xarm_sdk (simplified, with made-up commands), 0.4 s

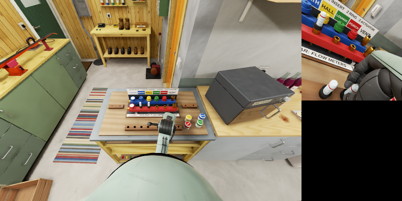R 514 -51 957, 6 -2 -100, 97 -25 7, 10, tips 20 42 149, 31 70 150, 8 72 150, -13 49 79. Base. Head 7 49. Camera 107 10 1680, 65 8 -75, 12 -99 0
arm.set_servo_cartesian([513.8, -51.2, 957.0, 176.2, 0.2, 75.6])
arm.set_gripper_position(77)
arm.move_thumb(19.7, 41.8, 149.1)
arm.move_index(30.6, 70.4, 150.0)
arm.move_middle(8.1, 72.1, 149.6)
arm.move_ring(-13.2, 48.6, 79.4)
base.move(0.0, 0.0, 0.0)
head.move(7.0, 49.0)

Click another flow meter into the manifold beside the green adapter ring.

arm.set_servo_cartesian([513.8, -51.2, 955.0, 176.1, 0.1, 75.7])
arm.set_gripper_position(0)
arm.move_thumb(19.7, 49.7, 146.6)
arm.move_index(30.7, 67.4, 149.3)
arm.move_middle(8.2, 69.7, 149.1)
arm.move_ring(-13.2, 48.6, 76.4)
head.move(6.9, 49.0)
